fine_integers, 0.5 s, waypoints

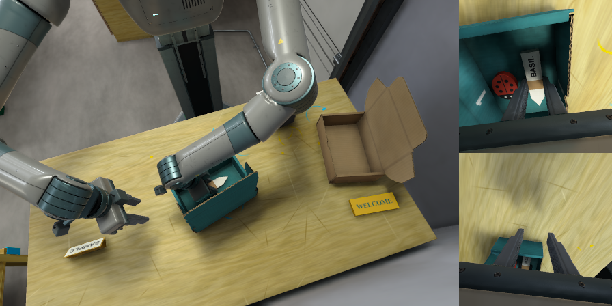R 568 -270 132, -5 17 -98, -96 -27 0, 50. L 520 -57 23, -7 27 -96, -96 -27 0, 30. Base. Camera 784 -22 836, -41 7 -91, 27 96 -5
56788,-26978,13247,-24124,18260,2162,4993,51987,-5652,2262,-23559,17821,3305,3017,0,0,0

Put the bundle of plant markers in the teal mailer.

56740,-26968,13257,-24125,18259,2168,4993,51975,-5667,2439,-23556,17855,3280,4217,1,-29,2
